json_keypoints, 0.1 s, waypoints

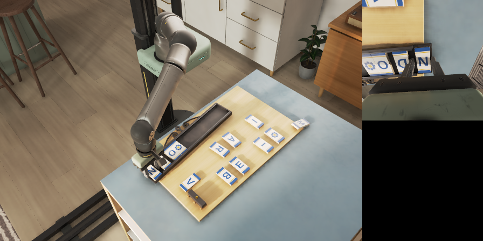R 496 -486 32, 0 0 -100, 8 -100 0, 43. Base. Camera 1140 -811 1091, -53 40 -75, 66 74 -7
{"arm": {"points": [496.1, -486.2, 151.5, 493.5, -454.9, 31.5, 498.4, -517.5, 31.5]}, "base": [0.0, 0.0, 0.000]}

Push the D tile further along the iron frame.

{"arm": {"points": [493.4, -442.6, 152.2, 490.7, -410.9, 32.3, 495.3, -473.5, 32.1]}, "base": [-0.1, -0.1, 0.000]}
